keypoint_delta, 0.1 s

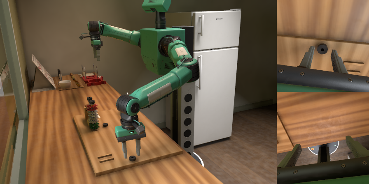R -295 270 1703, 0 100 0, -32 0 95, 110. L -47 529 879, 2 100 2, -96 2 -29, 42. Base. Camera 580, -1 30 96, 100 4 0

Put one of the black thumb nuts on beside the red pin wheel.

R500500500500500500500500500 L501512500499499500499499500 B500500500
